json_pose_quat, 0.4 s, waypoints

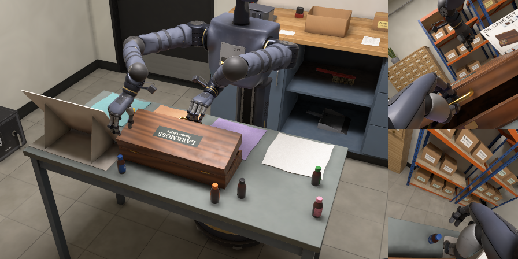R 701 -126 1014, -1 0 -100, 99 -17 -1, 40, tips 15 19 124, 24 74 125, 6 75 125, -10 40 66, -21 39 59. L 415 -21 941, 57 -7 -82, -82 -14 -56, 2, tips 15 -37 124, 21 -54 125, 4 -53 124, -13 -53 121, -28 -54 110. Base. Camera 1613 859 1885, -67 -49 -56, -58 82 -1
{"right": {"position": [0.701, -0.126, 1.014], "rotation": [0.001, -0.766, -0.643, 0.004], "gripper": 0.040, "thumb": [0.015, 0.019, 0.124], "index": [0.024, 0.074, 0.125], "middle": [0.006, 0.075, 0.125], "ring": [-0.010, 0.040, 0.066], "little": [-0.021, 0.039, 0.059]}, "left": {"position": [0.415, -0.021, 0.941], "rotation": [0.172, -0.712, 0.634, -0.249], "gripper": 0.002, "thumb": [0.015, -0.037, 0.124], "index": [0.021, -0.054, 0.125], "middle": [0.004, -0.053, 0.124], "ring": [-0.013, -0.053, 0.121], "little": [-0.028, -0.054, 0.110]}, "base": [0.000, 0.000, 0.000]}

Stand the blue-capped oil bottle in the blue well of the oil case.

{"right": {"position": [0.712, -0.139, 0.953], "rotation": [0.000, -0.766, -0.643, 0.001], "middle": [0.006, 0.074, 0.125], "ring": [-0.010, 0.041, 0.066]}, "left": {"position": [0.412, -0.023, 0.943], "rotation": [0.169, -0.713, 0.632, -0.251], "gripper": 0.000, "thumb": [0.019, -0.058, 0.115], "index": [0.020, -0.042, 0.120], "middle": [0.004, -0.051, 0.123], "ring": [-0.012, -0.051, 0.121], "little": [-0.030, -0.050, 0.109]}}
